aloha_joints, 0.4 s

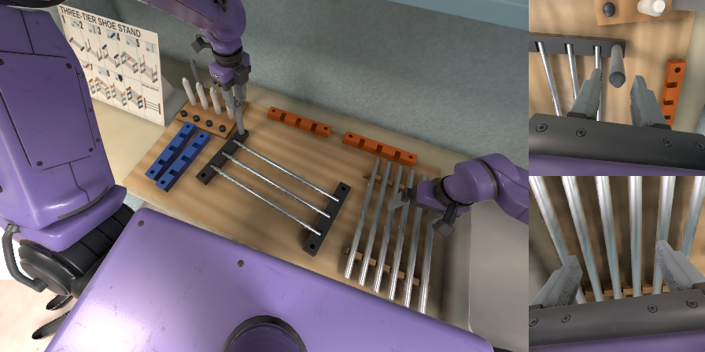R joints 136 68 28 126 71 79 -154, 399 -301 84, 0 0 -100, 0 100 0, 94. L joints 151 5 2 100 9 -59 -91, 515 256 195, 1 0 -100, 94 -34 1, 38. Torso joints 740. Base. Head 20 64. Camera 108 21 635, 41 15 -90, 34 -94 0
[2.630, 0.090, 0.034, 1.753, 0.156, -1.022, -1.589, 0.40, 2.380, 1.190, 0.486, 2.196, 1.231, 1.372, -2.687, 1.00, 0.740, 0.000, 0.000, 0.000, 0.349, 1.115]

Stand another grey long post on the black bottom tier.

[2.554, 0.248, 0.005, 1.625, 0.196, -1.131, -1.651, 0.40, 2.377, 1.186, 0.489, 2.195, 1.232, 1.370, -2.684, 1.00, 0.740, 0.000, 0.000, 0.000, 0.349, 1.115]
